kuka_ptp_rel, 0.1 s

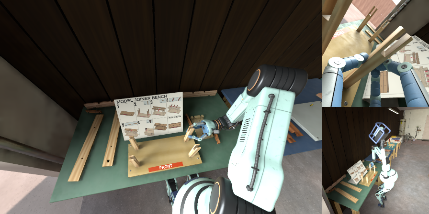R joints 37 48 117 51 92 -99, 284 -11 130, -5 99 -11, 97 7 21, 13, tips 0 -23 146, 0 8 140, -11 6 144. Torso joints 267. Base. Head -10 52. Camera 47 197 710, 61 -11 -79, -17 -99 0

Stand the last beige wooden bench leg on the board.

PTP_REL {A1 -0.01, A2 0.13, A3 -0.03, A4 0.00, A5 -0.06, A6 -0.08}
GRIP(9.5)
